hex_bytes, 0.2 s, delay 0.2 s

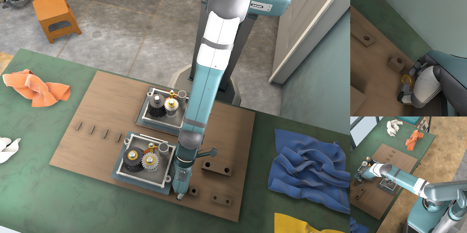R 48 844 103, 0 100 -1, -28 0 -96, 13, tips 17 27 107, 18 65 108, 7 44 68. Base. Camera 858, 3 92 40, 100 -3 0

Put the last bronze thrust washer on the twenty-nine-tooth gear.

7EB7C86E9800800800FFF7F47D38177F78298228008017E9800800800
